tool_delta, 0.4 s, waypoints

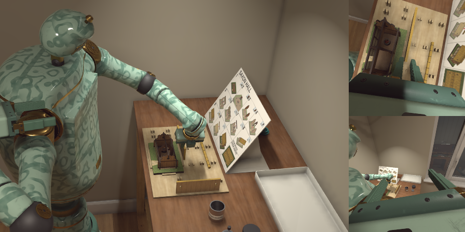R -287 652 930, 90 8 43, 44 -20 -88, 110. L 102 1181 1494, -9 87 48, 98 1 17, 18. Base. Camera 1276, 3 57 82, 100 -5 0

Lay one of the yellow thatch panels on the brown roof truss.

R500500500 L499499503499501500500 B500500500
